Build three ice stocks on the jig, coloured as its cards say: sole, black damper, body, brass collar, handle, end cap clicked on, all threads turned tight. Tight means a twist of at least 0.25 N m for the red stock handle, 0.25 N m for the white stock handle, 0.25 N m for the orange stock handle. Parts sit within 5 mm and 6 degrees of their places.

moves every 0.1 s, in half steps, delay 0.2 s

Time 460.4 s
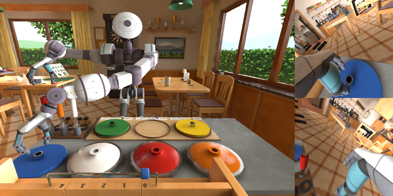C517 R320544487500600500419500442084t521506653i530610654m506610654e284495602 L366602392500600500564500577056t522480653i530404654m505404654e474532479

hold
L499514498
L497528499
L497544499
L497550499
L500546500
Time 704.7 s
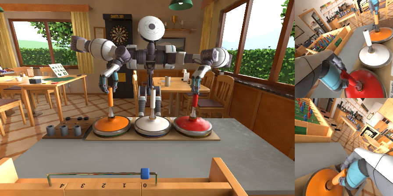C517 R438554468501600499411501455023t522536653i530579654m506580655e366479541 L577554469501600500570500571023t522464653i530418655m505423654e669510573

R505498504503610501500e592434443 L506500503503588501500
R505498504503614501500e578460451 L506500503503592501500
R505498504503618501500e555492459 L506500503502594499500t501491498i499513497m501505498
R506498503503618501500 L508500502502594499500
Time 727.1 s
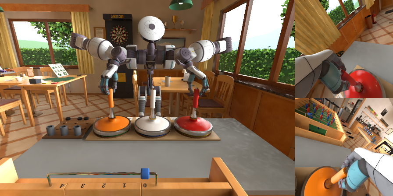C517 R438555470498600501463501407036t521530653i530586655m506586654e355476558 L576556469499600499403499526036t522470653i530414655m506413655e643478539

R497500499499416494500t500508501i500499500 L502500499503418498500t499495500i500506500e436456460
R499500498500430496500t500503500m500495500 L502498499503430498500t499494500i500501500m500506500e452468472
R499500498500460496500t500503500m500495500 L500500500503458498500t500498499i500503499m500501499
Ri500497500m500500499 L500498500t501494499i500506499m500501499
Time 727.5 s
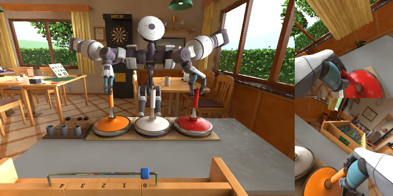C517 R437555469499600500522500402027t521536653i530586655m506581654e347482570 L577556469500600499405499468026t521465654i530418655m506419655e631468531

Rt500507498i500493498m500500499 Lt502489497i500510497m500503498
Rt501510498i500492498m500499499 L501498502500500500500t501491498i500509498m500503499
Rt501509498 Lt501490498
Rm500497500
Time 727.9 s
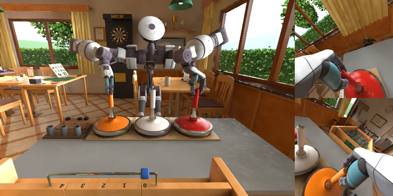C517 R437555469500600500527500404024t521537653i530584654m506580654e346482572 L577556469500600500408500462024t521464653i530419655m506421654e630468530

hold
Li499509498
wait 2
R503498501500532500500e505518484 L498500501500532500500
R503500501500564500500 L498500501500566500500e523486524
R504500502500584500500t501509498e528500445 L498500501500586500500t502490497
R505498502500594500500t502510497i499492498 L501500502501594502500t502488497i500510497m500503499
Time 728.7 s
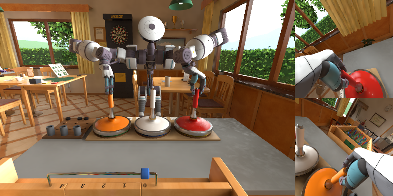C517 R437555469500600500514500401023t521537653i530583654m505579654e347484569 L577556469500600500403500475024t521464653i530419655m506421654e632467532

R505500502501600502500t502512497i499491498m501497499e558470412 L499502503501600502500t502487496i500511496
R506500499501608502500i499490498m501497498 L499502503499608503500t501486496i500512496e584530574
R506500499502614503500 L499500503499614503500
R506500499502616503500t503512497 L501500502499614503500i499512497m501504499
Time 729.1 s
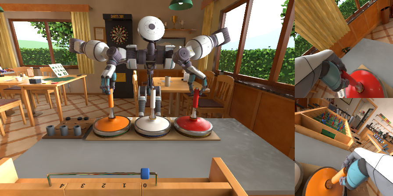C517 R438555470502600500450501413023t521538653i530584655m506579654e357480553 L576556469501600501409500541023t522463653i530419655m506421654e644468543

R506500499502614503500e595464407 L501502502499612503500e591546607
R504500500502606503500e593450424 L499502503499606503500
R504498500505598504500e588440441 L502502503500598504500
R503500498504590502500e573456454 L501502502500590504500
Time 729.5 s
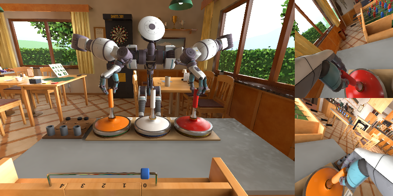C517 R438556469502600499403502476023t521538653i530584655m506579654e374473536 L576556469502600501465500594023t521464653i530419655m506421654e660476562

R502498499503580501500 L501502502500580504500
R502498499503572501500 L501502502500572504500
R502500499503568501500e526512476 L499502503502568503500
R502500499503568501500 L501502502502566503500e508528509
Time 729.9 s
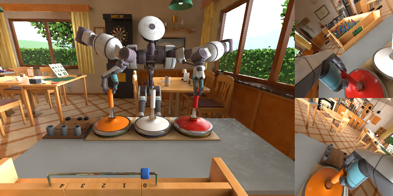C517 R438556469501600499406501535023t522538653i530584655m506579654e384469529 L577556469502600500525500597023t522464653i530419655m506421654e667482573

R502500499502566499500e512508489 L501502502502566503500
R500500500502566499500 L501502502501566502500
R500500500500566500500 L500502500501566502500
R500500500500568500500 L501502502503568501500
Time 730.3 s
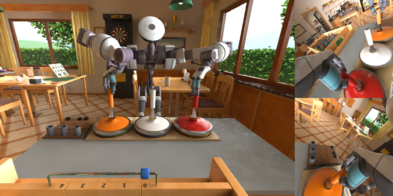C517 R439556468500600500433500574023t523538653i530584655m506578653e387471526 L577556470500600500566500575023t521464653i530419655m506421654e668486574

R500500500500570500500 L501502502503572501500e481506458
R500500500501574497500e481510511 L501502502503576501500
R500500500501584497500t500512496m500499500 L501502502502584499500
R500500500501594497500 L500502500502594499500
